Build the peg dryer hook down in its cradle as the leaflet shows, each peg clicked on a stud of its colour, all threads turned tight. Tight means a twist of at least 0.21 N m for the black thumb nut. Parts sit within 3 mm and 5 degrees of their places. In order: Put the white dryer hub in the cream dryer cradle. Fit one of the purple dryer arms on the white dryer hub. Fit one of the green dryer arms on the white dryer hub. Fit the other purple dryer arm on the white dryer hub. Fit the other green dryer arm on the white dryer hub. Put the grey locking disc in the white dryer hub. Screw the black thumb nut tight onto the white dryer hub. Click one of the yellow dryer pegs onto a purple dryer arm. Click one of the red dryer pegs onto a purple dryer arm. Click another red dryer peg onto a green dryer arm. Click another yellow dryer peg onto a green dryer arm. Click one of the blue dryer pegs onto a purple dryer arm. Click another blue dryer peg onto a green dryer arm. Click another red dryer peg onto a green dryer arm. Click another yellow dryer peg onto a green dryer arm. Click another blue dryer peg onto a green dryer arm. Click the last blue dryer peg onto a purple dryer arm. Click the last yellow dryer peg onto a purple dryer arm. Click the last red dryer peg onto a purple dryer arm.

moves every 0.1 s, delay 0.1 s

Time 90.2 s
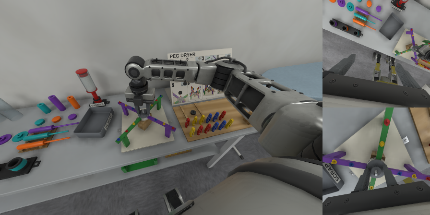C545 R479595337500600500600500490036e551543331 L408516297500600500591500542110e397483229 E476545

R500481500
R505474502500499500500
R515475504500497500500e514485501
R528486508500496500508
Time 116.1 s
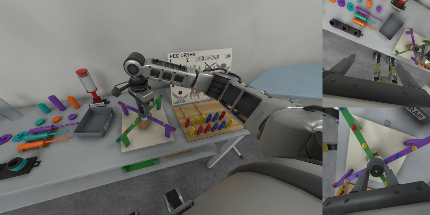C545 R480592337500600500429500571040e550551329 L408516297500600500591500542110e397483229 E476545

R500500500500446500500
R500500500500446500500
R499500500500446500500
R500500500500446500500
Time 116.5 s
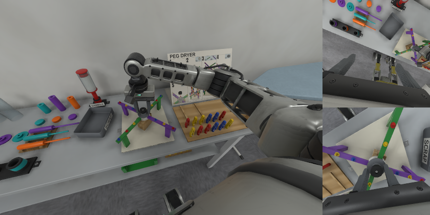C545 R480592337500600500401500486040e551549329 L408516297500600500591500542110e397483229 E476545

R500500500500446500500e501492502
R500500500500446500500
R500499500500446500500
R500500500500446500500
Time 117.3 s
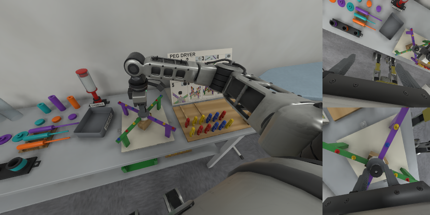C545 R479592336500600500522500403040e551545330 L408516297500600500591500542110e397483229 E476545

R500500500500446500500
R500500500500446500500
R500500500500446500500
R500500500500446500500e501494501
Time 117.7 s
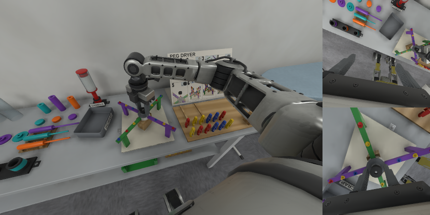C545 R480592337500600500587500450040e551543331 L408516297500600500591500542110e397483229 E476545

R500500500500446500500
R500500500500446500500
R500500500500446501500
R500500500500447501500
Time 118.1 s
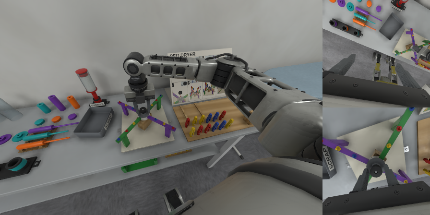C545 R479592337500600500595500530040e551541331 L408516297500600500591500542110e397483229 E476545

R500500500500454500500
R500500500500464500500e499494501
R500500500500479500500
R500499500500493500460
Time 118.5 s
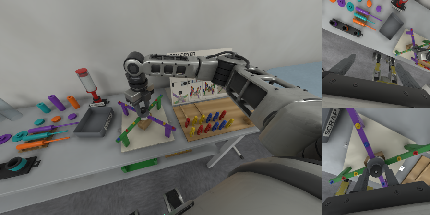C545 R480591337500600500559500580040e551539331 L408515297500600500591500542110e397483230 E476545

R500500500
hold
hold
R500500500500503500500
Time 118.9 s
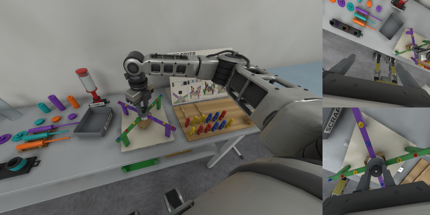C545 R479591337500600500557500582030e551538331 L408515297500600500591500542110e397483230 E476545

R500500500500515500500
R500501500500530500500
R500501500500542500500
R500501500500550500500
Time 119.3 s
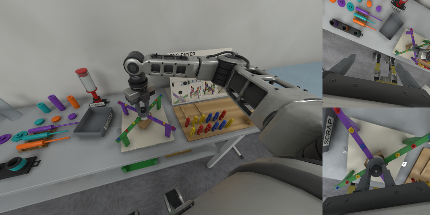C545 R479591337500600500580500560030e551539331 L408515297500600500591500542110e397483230 E476545

R500501501500553500500
R500501501500554500500
R500501501500554500500e499500500
R501501501500554500500
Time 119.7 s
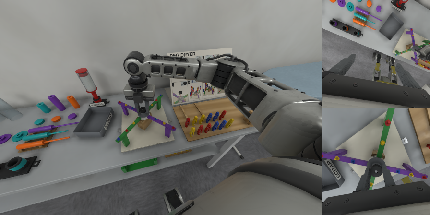C545 R479591337500600500599500483030e551541331 L408515297500600500591500542110e397483230 E476545

R501501501500555500500
R501501500500555499500
R501501500500554499500
R501501501500554500500
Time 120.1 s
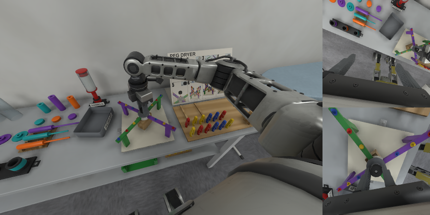C545 R479591336500600500554500416030e551542331 L408516297500600500591500542110e397483230 E476545

R501501500500554500500
R501501500500554499500e500503499
R501501500500554499500
R501501500500554500500
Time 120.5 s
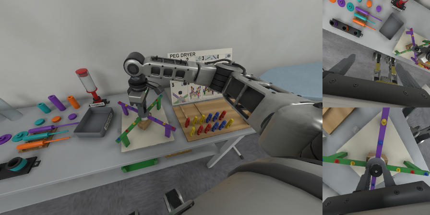C545 R479592337500600500475500403030e551545330 L408516297500600500591500542110e397483229 E476545

R501501500500554500500
R501501500499554500500e499504499
R501502500499554500500
R501502500500554500500
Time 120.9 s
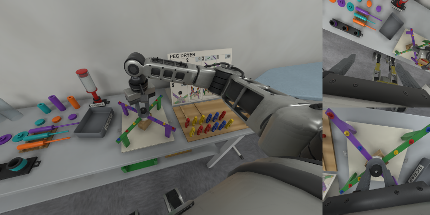C545 R479592337499600500412500452030e551547330 L408516297500600500591500542110e397483229 E476545

R500502500500554499500e499505499
R500502500499554500500
R500502500500554500500
R500502500500554500500
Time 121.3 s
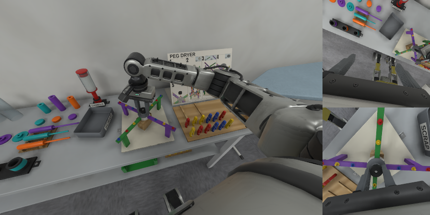C545 R479592337500600500403500523030e550549329 L408516297500600500591500542110e397483230 E476545

R500502500500554500500e499504499
R500502500500553500500
R500502500500546500500
R500502500500537500500
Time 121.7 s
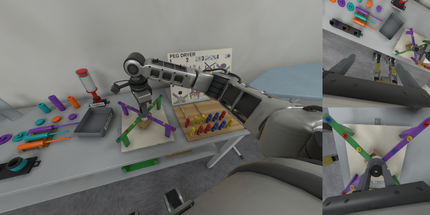C545 R479592337500600500450500587030e550552329 L408516297500600500591500542110e397483230 E476545

R500502500500521500500
R500502500500507500500
hold
hold
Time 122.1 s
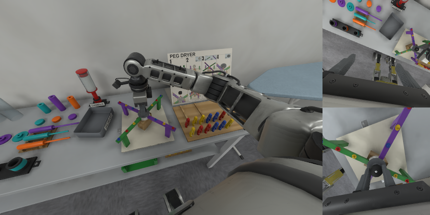C545 R480592337500600500483500599030e549553328 L408516297500600500591500542110e397483230 E476545

R500502500500499500510
hold
hold
hold
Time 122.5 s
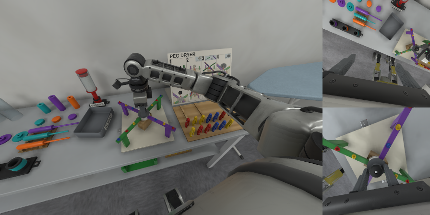C545 R480592337500600500483500599040e549554328 L408516297500600500591500542110e397483229 E476545

R500499500500498500500
R500499500500485500500
R500499500500470500500
R499499500500457500500
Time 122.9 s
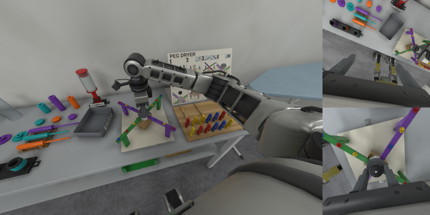C545 R480592337500600500467500594040e549553328 L408516297500600500591500542110e397483229 E476545

R500499500500449500500
R500500500500447500500e503492502
R500500500500446500500
R500499500500445500500
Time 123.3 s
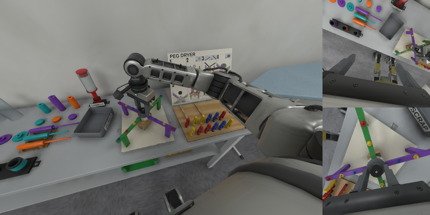C545 R479592337500600500411500545040e550551329 L408516297500600500591500542110e397483229 E476545

R500500500500445500500
R500500500500446500500
R500500500499446500500e501492502
R500500500500445500500
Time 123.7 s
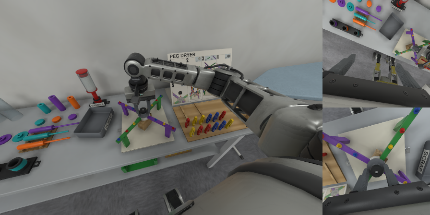C545 R480592336500600500407500464040e551548329 L408516297500600500591500542110e397483229 E476545

R500500500500445500500
R500500500500446500500
R500500500500446500500
R500500500500446500500e501494501
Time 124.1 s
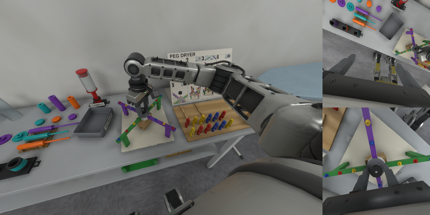C545 R480592337500600500464500407040e551546330 L408516297500600500591500542110e397483229 E476545

R500500500500445500500
R500500500500445500500
R500500500500446500500
R500500501500446500500
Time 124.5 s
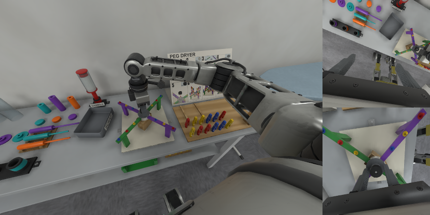C545 R480592336500600500545500411040e551544330 L408516297500600500591500542110e397483229 E476545

R500500500500445500500e502494501
R500500500500445500500
R500500500500447500500
R500500500500454500500
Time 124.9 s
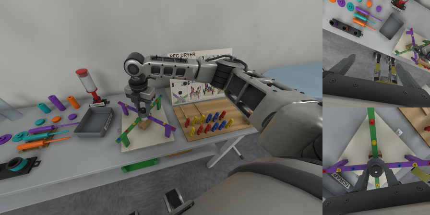C545 R480592337500600500593500463040e551542331 L408516297500600500591500542110e397483229 E476545

R500500500500463500500
R500500500500479501500
R499500500500493501460
hold
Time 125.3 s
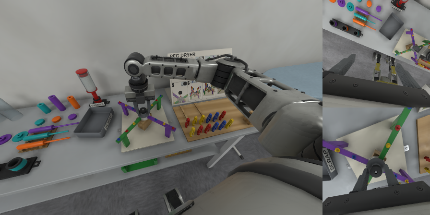C545 R480592337500600500599500517040e551541331 L408516297500600500591500542110e397483229 E476545

R500500500
hold
R500500500500503500500
R500500500500515500500
R500500500500529500500e501499500
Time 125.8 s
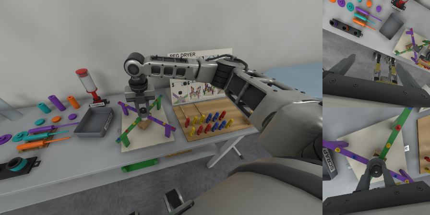C545 R479592337500600500599500517030e551541331 L408516297500600500591500542110e397483229 E476545

R500500500500540500500
R500500500500548500500
R500500500500552500500
R500500500500552500500
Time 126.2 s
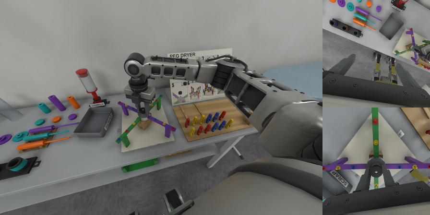C545 R479592337500600500592500460030e551542331 L408516297500600500591500542110e397483229 E476545

R500500500500552500500e499501500
R500500500500552500500
R500500500500552500500
R500500500500552500500
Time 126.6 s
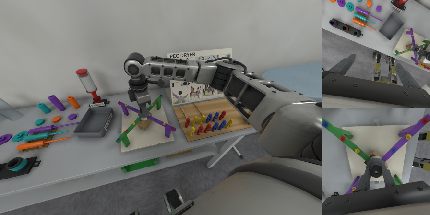C545 R479592337500600500535500406030e551543331 L408516297500600500591500542110e397483229 E476545

R500501500500552500500
R500501500500553500500e500501500
R500501500500553500500
R500501501500552500500
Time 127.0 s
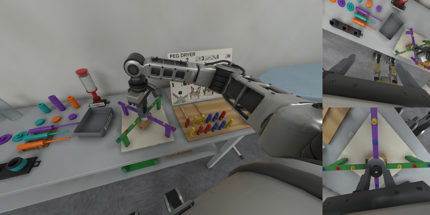C545 R479592336500600500467500406030e551545330 L408516297500600500591500542110e397483230 E476545

R501501501500552500500
R501501500500552500500
R501501500500552500500
R500501500500551499500
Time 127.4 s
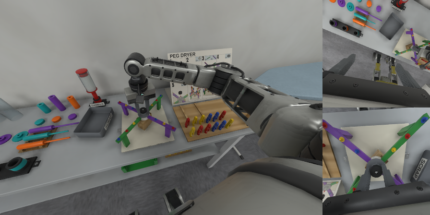C545 R479592337499600500406499467030e551548330 L408516297500600500591500542110e397483230 E476545

R500501500500545499500
R501501500500535500500e499500500
R501501500500521500500
hold
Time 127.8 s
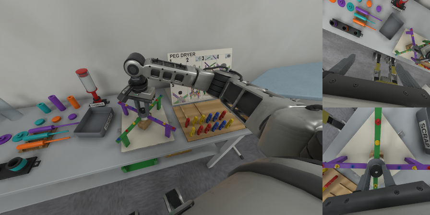C545 R479592337500600500405499532030e550549329 L408516297500600500591500542110e397483230 E476545

hold
hold
R500500500500500499500
R500500500500498499500
R500500500500498500500
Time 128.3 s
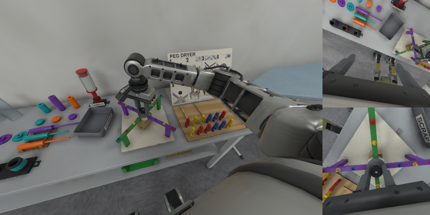C545 R479592337500600500407500537030e550549329 L408516297500600500591500542110e397483229 E476545

R500500500500499500510
hold
hold
hold
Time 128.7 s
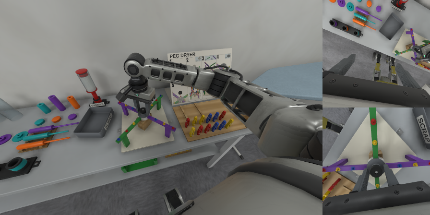C545 R479592337500600500407500536040e550549329 L408516297500600500591500542110e397483229 E476545

R500498500
R500487500
R502477499500501500500e501483504
R513474496500506500500e513479504
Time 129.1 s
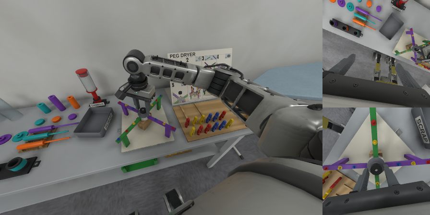C545 R479588336500600500407500535040e550548329 L408516297500600500591500542110e397483229 E476545

R527479492500513500483e526481502
R539494489500518500500
R545509487499522500500
R548516486499523500500
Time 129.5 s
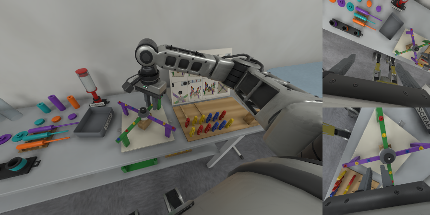C545 R490582334500600501414499551023e561541330 L408516297500600500591500542110e397483230 E476545

R548516486500523500500
R548516486500523500500
R548516486499523500500
R547516486499523499500
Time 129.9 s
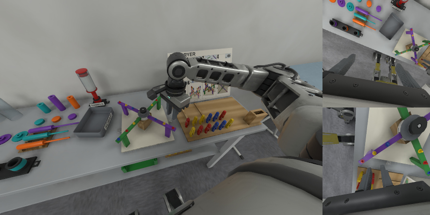C545 R512589328499600501438499578023e583544323 L408516297500600500591500542110e397483230 E476545

R546516486500523499500
R541514487500520500500
R533510490500516500500
R519506495500509500500
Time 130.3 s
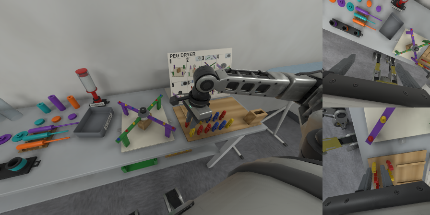C545 R534596321500600500470499595023e603541310 L408516297500600500591500542110e397483230 E476545

hold
R500500500
R500500500499500499500
R500500500
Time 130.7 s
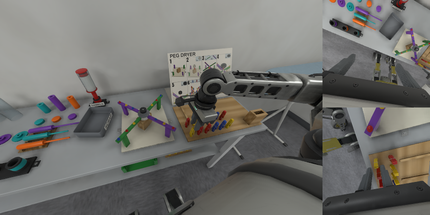C545 R537597320500600500475500597023e608540305 L408516297500600500591500542110e397483229 E476545

R500500500500500500500
R500501500
R499507501
R499515501
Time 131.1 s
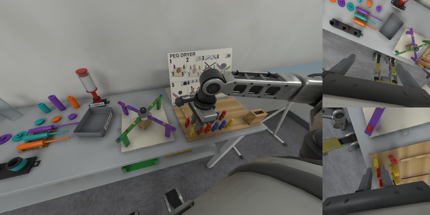C545 R537598321500600500475500597023e607540306 L408516297500600500591500542110e397483230 E476545

R499518500
R500517500
R500514500
R500510500500500500476
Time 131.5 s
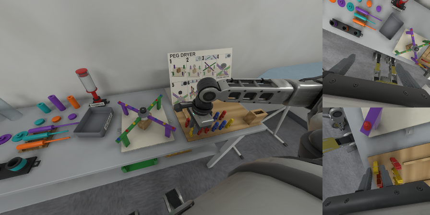C545 R536605321500600500475500597023e607542306 L408516297500600500591500542110e397483230 E476545

R500506500
R500502500
R500502500
R500500500
R500490500e502493500
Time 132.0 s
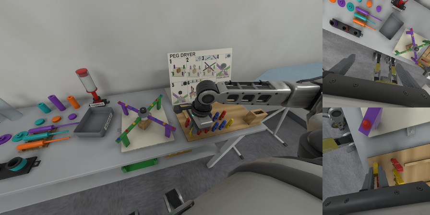C545 R536607321500600500475500597011e606543306 L408516297500600500591500542110e397483230 E476545

R498477501500498500500
R492467503500494500500
R485463506500488500500
R475466510500479500500
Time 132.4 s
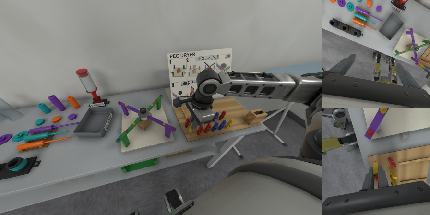C545 R534596322500600500469500595011e606540307 L408516297500600500591500542110e397483230 E476545

R466474513500471500500
R461483515500467500500
R460488516500467500500
R461490516500467500500
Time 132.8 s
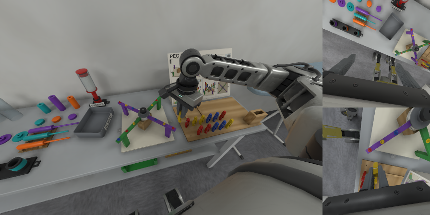C545 R519586327500600500431500572011e592542319 L408516297500600500591500542110e397483229 E476545

R461491515501466500500e459496520
R460491515501466501500
R460490516500466501500
R460490516500466500500
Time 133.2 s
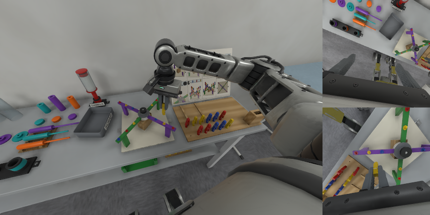C545 R501581334500600500404500528011e574541327 L408516297500600500591500542110e397483230 E476545

R460490516501466500500
R461490515501466501500
R461490515500466501500
R460491516500466500500
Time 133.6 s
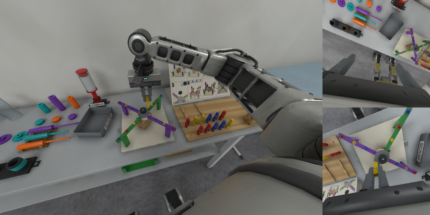C545 R483577340500600500403500477011e555539331 L408516297500600500591500542110e397483229 E476545

R460491516501466500500
R460490516501466501500
R462493515500467501500
R466505513501471500500
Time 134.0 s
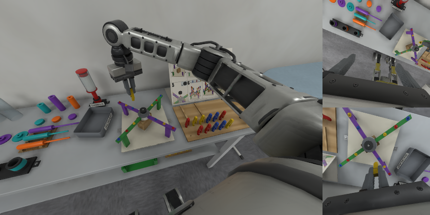C545 R465572347500600499427500431011e536534330 L408516297500600500591500542110e397483229 E476545

R473517511501476500500
R484524507500486501500e485505494
R495525503500495501500
R500515501
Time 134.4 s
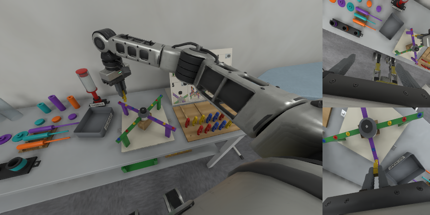C545 R455580351500600499450500413011e522533326 L408516297500600500591500542110e397483229 E476545

R500505500
hold
hold
R500501500
R500502500
